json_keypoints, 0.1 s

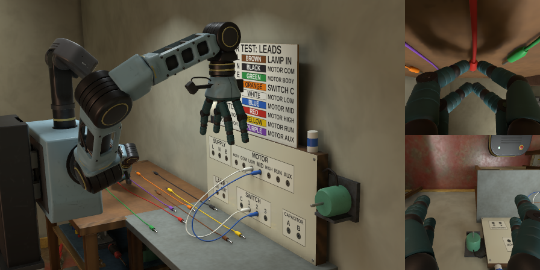R 320 -418 444, 0 0 -100, 0 100 0, 112, tips 19 -66 131, 19 66 131, -19 66 131, -19 -66 131. L 424 731 40, -5 77 -64, -100 -6 0, 8, tips 18 13 130, 19 -11 130, -19 -6 130, -19 6 130. Base. Camera -278 -1462 691, 45 87 -20, 88 -47 -3
{"right": {"points": [320.3, -418.0, 563.8, 320.1, -483.7, 443.8, 320.0, -352.0, 443.9], "thumb": [18.6, -65.9, 131.1], "index": [18.6, 65.7, 131.2], "middle": [-18.6, 65.7, 131.2], "ring": [-18.6, -65.7, 131.2]}, "left": {"points": [429.8, 639.6, 116.7, 410.1, 730.7, 39.8, 438.3, 732.3, 39.8], "thumb": [17.9, 13.2, 130.5], "index": [18.6, -11.2, 130.1], "middle": [-18.6, -6.2, 130.2], "ring": [-18.6, 6.1, 130.3]}, "base": [0.0, 0.0, 0.000]}

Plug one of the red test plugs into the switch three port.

{"right": {"points": [320.6, -418.0, 563.8, 320.4, -483.7, 443.7, 320.3, -352.0, 443.9]}, "left": {"points": [429.6, 644.6, 107.4, 413.3, 735.7, 30.4, 433.2, 737.0, 30.3], "thumb": [17.9, 11.2, 130.0], "index": [20.1, -8.2, 128.6], "middle": [-18.6, -2.7, 128.6], "ring": [-18.6, 2.6, 128.7]}, "base": [0.1, 0.0, 0.000]}
